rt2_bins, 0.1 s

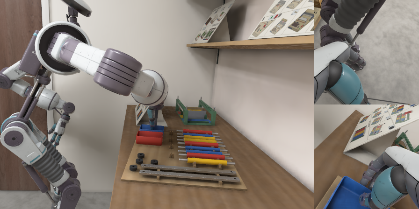R 507 -231 867, 4 7 -100, 46 88 8, 16, tips 21 40 153, 34 76 155, 9 76 155. L -4 355 619, -53 33 -78, -1 92 40, 119, tips 21 14 152, 30 -130 154, 6 -130 154. Base. Camera -14 -1360 1280, 42 88 -23, 91 -42 6

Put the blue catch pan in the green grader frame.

0 128 128 128 128 128 128 223 128 130 128 128 126 129 128 126 128 128 128 128 128 128 128 0 128 128 128 128 128 128 128 128 128 128 128 128
